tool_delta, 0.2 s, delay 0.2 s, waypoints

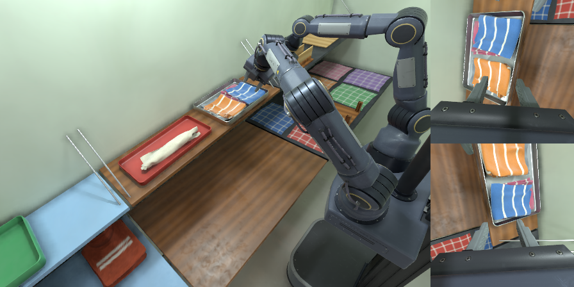R 200 523 1000, -45 87 22, -58 -47 66, 53. L 102 521 898, -24 87 44, 69 47 -55, 53. Base. Camera 1013, -7 69 73, 100 10 0

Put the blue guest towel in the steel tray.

R492466471496500501517 L462532466504501500517 B500499500
